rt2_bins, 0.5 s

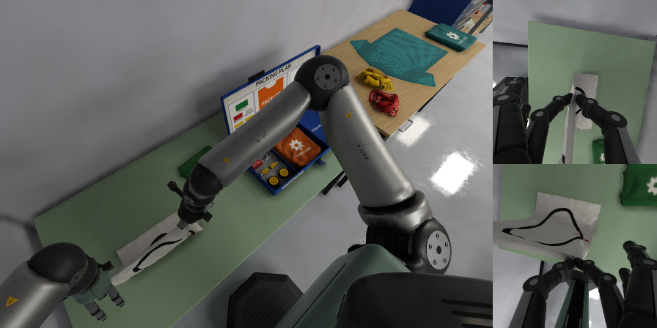R 489 45 358, 20 20 -96, 28 -95 -14, 0, tips 0 -9 145, 23 78 145, 0 3 148, -23 77 145. L 495 335 361, 18 24 -95, 98 -2 18, 0, tips 0 10 146, 23 -78 145, 0 -7 148, -23 -77 145. Base. Camera 216 70 1053, 38 -36 -85, -66 -75 3

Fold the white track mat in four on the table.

0 116 128 125 127 136 128 255 128 128 128 128 128 128 128 128 128 128 128 128 115 128 124 126 135 128 255 128 128 128 128 128 128 128 128 128 128 128 128 128 128 128
